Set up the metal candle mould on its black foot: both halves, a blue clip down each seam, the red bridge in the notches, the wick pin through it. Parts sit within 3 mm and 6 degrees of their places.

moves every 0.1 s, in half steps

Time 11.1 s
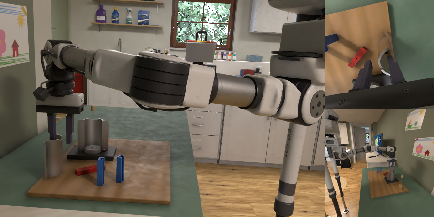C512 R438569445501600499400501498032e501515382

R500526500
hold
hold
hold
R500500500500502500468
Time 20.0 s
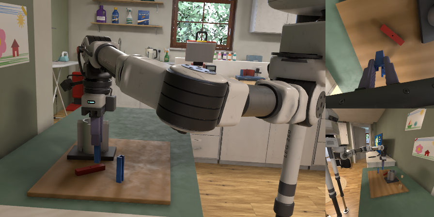C512 R463562438501600499503501600018e514518363

R453440584500494502500
R450448589500494500500
R448450591500494500500e455444592
R448450591500494502500e460444597
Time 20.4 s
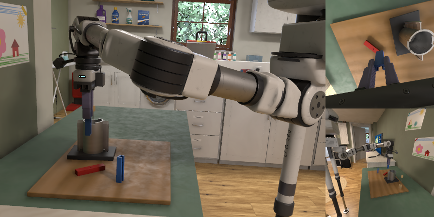C512 R452551458501600499499501600018e502508382

R448452591500494502500e465460600
R448462589
R451474584500496502500
R465498563
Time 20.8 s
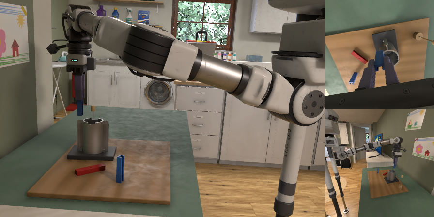C512 R441543477501600499495501600018e495502405

R478520538
R487520515
hold
hold
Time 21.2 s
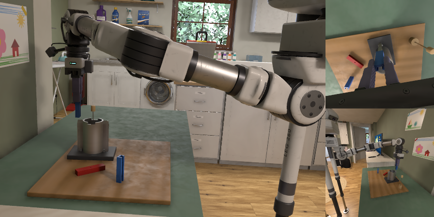C512 R439546480500600499495501600018e494504410

hold
R498504500
R498508502
R500510502
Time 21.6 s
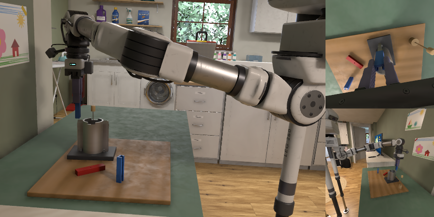C512 R439547480500600499495501600018e494504410

R500512500
R500516498
R500518500
R500512500
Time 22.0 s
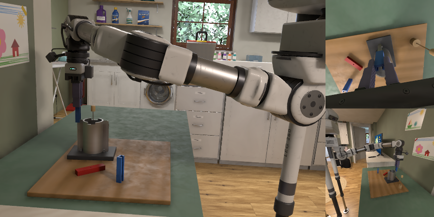C512 R439551480500600499495501600018e493506410

hold
hold
R500522500
R500544500
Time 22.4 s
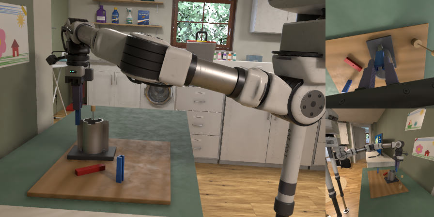C512 R439554480500600499495501600018e493507409

R500562500
R500568498
R500570498
R500562500
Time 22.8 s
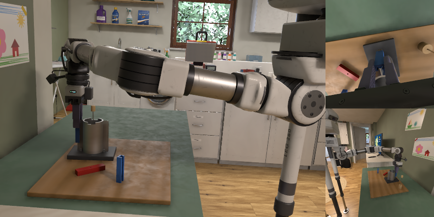C512 R439568480500600499495501600018e492513408

R500546500
R502528500
hold
R500502500
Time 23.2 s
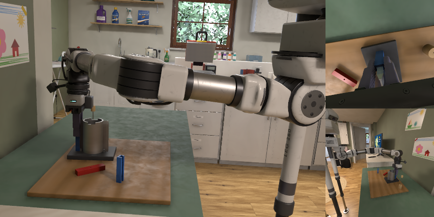C512 R439573480500600499495501600018e492517407

hold
hold
R500500500500502500514
hold
R500500500500500500500
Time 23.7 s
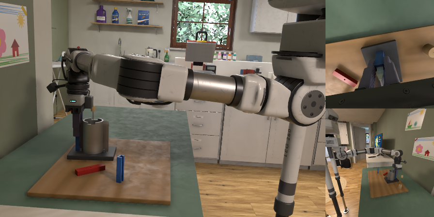C512 R439573480500600499496501600022e492517407

hold
hold
hold
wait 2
R500478500500500500506
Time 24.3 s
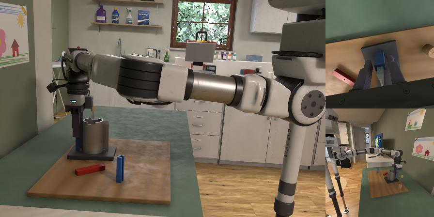C512 R439573480500600499496501600032e492517407

R500454500
R500436500
R505434495500496500500
R523442474500478500500
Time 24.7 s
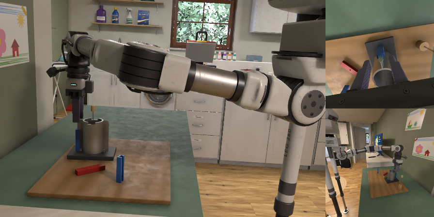C512 R440560479500600499493501600038e493511407

R541456454500456500500
R546478447500430500500
R543496452500410500500
R541506454500400498500
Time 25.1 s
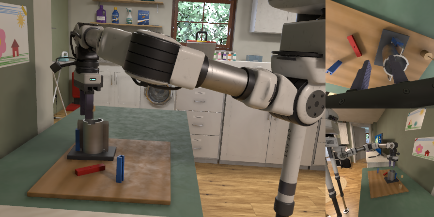C512 R450556468500600499441501581038e497506394

R541510454502400498500
R540512457502400500500
R540512457500400500500
R538512457500400500500
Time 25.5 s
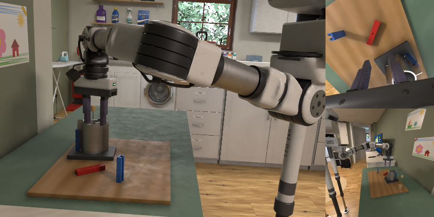C512 R458558458500600499402500519038e503502383

R538512457500400500500
R540512457500400500500
R540512457502400500500
R540512457502400500500e536494457
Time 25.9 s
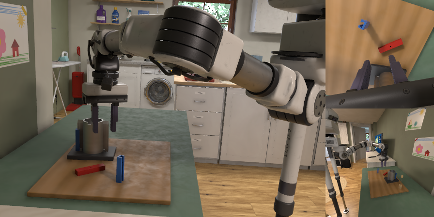C512 R467561449500600499415500447038e512497373

R540514457500400498500e533508456
R543520454500406500500e539502455
R546524449500416500500
R541528454500446500500
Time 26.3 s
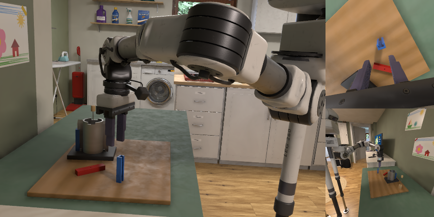C512 R476565439500600499465499406038e520497363

R530528467500478500500
R515518484
R505506495
R500500500500500500500
hold
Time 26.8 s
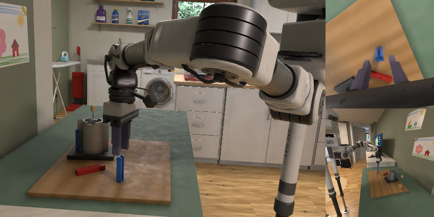C512 R479569436500600499469499405038e525498359

R500504500
R500518500500502498500
R500534500500504498500
R498538502
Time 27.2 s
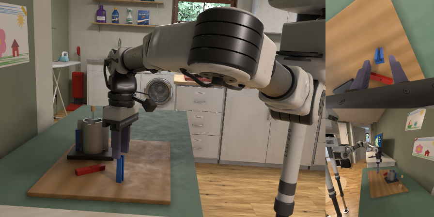C512 R479572436501600499468499405038e524499359

R500532502500502500500
R500518500
R500506500
hold
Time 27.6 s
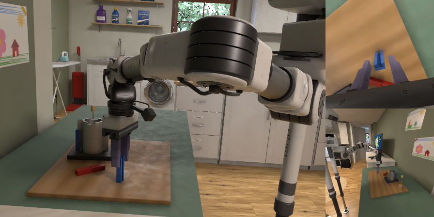C512 R479577436501600499467499406038e522501359

hold
R500500500500500500462
hold
hold
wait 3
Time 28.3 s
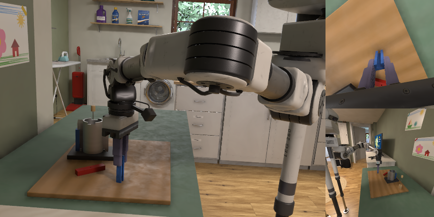C512 R479577436501600499467499406018e522502359

hold
hold
R498496500
R496476509500502500500
R494454518500510500500
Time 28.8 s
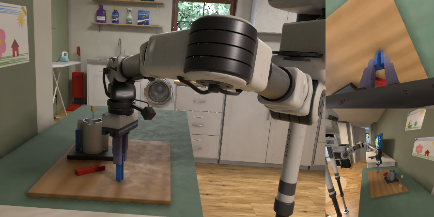C512 R479575437501600499467500406018e522501360

R489446535500540500500
R482450549500574500500
R481460553500596500500
R482466547500604500500
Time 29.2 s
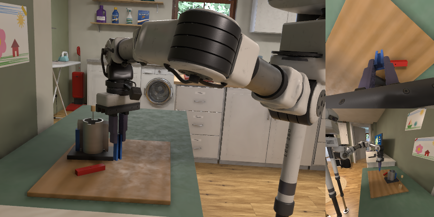C512 R475564446501600499427500432018e516499366

R483470545500606500500
R483472545500606500500
R484472547500606500500
R484472547500606500500
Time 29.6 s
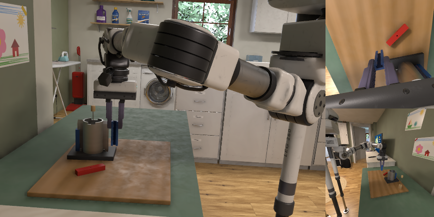C512 R472558455500600499400500504018e509503374

R486474546500606500500
R484474547500606500500
R484474547500606500500
R484472549500606500500
